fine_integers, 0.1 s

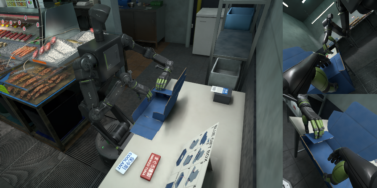R 359 -42 111, -3 10 -99, 90 44 2, 42, tips 15 18 125, 21 75 125, 4 75 125, -12 76 122, -28 77 109. L 396 133 87, 2 -56 -83, -2 83 -56, 65, tips 15 -7 124, 21 -87 125, 4 -87 125, -13 -87 121, -28 -89 109. Base. Camera 849 -871 870, -42 68 -60, 88 48 -7
35893,-4185,11051,-16172,-26002,-1035,4205,1515,1786,12461,2125,7493,12518,397,7489,12509,-1225,7581,12186,-2760,7670,10909,39648,13278,8693,-333,29953,-9142,6509,1495,-664,12423,2089,-8677,12542,392,-8670,12531,-1290,-8685,12116,-2786,-8894,10924,0,0,0

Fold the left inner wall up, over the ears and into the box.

35234,-3686,9329,-17964,-25288,-385,3435,1514,2225,12461,2124,7105,12518,397,7001,12509,-1225,7042,12187,-2760,7190,10910,39656,13348,8545,-338,29978,-9075,6294,1481,-687,12424,2096,-8693,12543,398,-8197,12519,-1294,-8665,12115,-2782,-8878,10929,3,2,2
